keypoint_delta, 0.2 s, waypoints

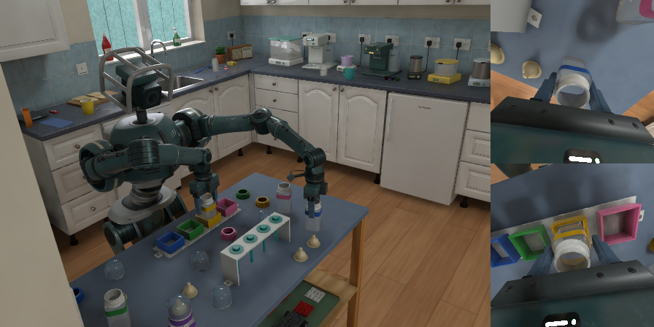R -191 792 1324, 1 100 -1, 65 0 76, 72. L 204 792 1262, 0 100 0, 41 0 91, 55. Base. Camera 867, -2 42 91, 100 6 0

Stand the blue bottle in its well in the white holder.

R500496500 L500497500498500496502500504 B500500500
